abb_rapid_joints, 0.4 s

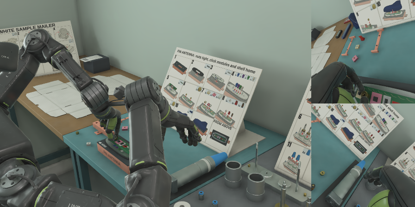R joints 109 71 -73 121 -90 88 -139, 409 -274 153, 0 1 -100, 98 18 1, 96, tips 15 -12 123, 21 106 124, 4 106 125, -13 107 122, -28 104 102. L joints 130 9 -113 110 98 -91 133, 409 42 56, -3 1 -100, -74 -68 2, 3, tips 18 -33 107, 18 -58 108, 6 -44 67, -10 -40 60, -21 -40 54. Torso joints 229. Base. Camera -93 -928 641, 53 75 -40, 80 -59 -6
T_ROB_R: MoveAbsJ [109.0,71.5,-72.6,121.2,-90.3,88.3,-139.2], vmax, fine, tool0;
T_ROB_R: g_MoveTo 96.0;
T_ROB_R: Set_thumb [15.0,-12.1,123.1];
T_ROB_R: Set_index [21.1,105.7,124.2];
T_ROB_R: Set_middle [3.9,106.3,125.3];
T_ROB_R: Set_ring [-12.5,106.7,121.6];
T_ROB_R: Set_little [-28.2,104.4,102.2];
T_ROB_L: MoveAbsJ [129.8,9.2,-113.0,110.1,98.2,-90.5,132.8], vmax, fine, tool0;
T_ROB_L: g_MoveTo 2.9;
T_ROB_L: Set_thumb [17.7,-33.1,106.5];
T_ROB_L: Set_index [18.3,-58.0,107.6];
T_ROB_L: Set_middle [6.4,-44.0,66.9];
T_ROB_L: Set_ring [-9.9,-40.5,59.8];
T_ROB_L: Set_little [-21.2,-39.9,54.2];
Set_torso [228.8];
Set_base [0.0,0.0,0.0];

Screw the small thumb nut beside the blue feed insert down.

T_ROB_R: MoveAbsJ [108.9,71.7,-72.6,121.2,-90.3,88.3,-139.3], vmax, fine, tool0;
T_ROB_R: Set_thumb [14.9,-12.0,123.1];
T_ROB_L: MoveAbsJ [126.2,26.7,-109.5,122.9,80.0,-70.5,92.5], vmax, fine, tool0;
T_ROB_L: g_MoveTo 0.0;
T_ROB_L: Set_thumb [17.9,-40.6,102.5];
T_ROB_L: Set_index [19.3,-50.6,104.1];
T_ROB_L: Set_middle [6.4,-45.0,63.5];
T_ROB_L: Set_ring [-9.9,-41.6,57.0];
T_ROB_L: Set_little [-21.4,-41.0,51.3];
Set_base [0.2,0.0,0.0];
